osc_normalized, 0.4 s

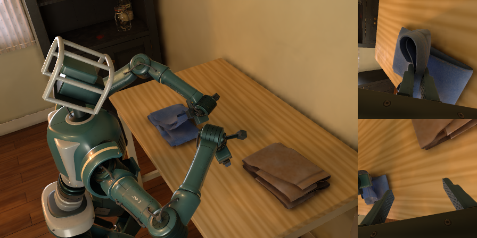R 422 -266 967, 37 46 -81, 0 -87 -50, 90. L 477 82 897, 0 76 -65, 3 -65 -76, 12. Base. Camera -60 -1142 1834, 30 76 -58, 90 -43 -10

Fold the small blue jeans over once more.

[0.000, 0.000, 0.000, 0.000, 0.000, 0.000, -0.64, 0.001, -0.010, -0.006, 0.000, 0.000, 0.000, 0.88, 0.000, 0.000, 0.000]
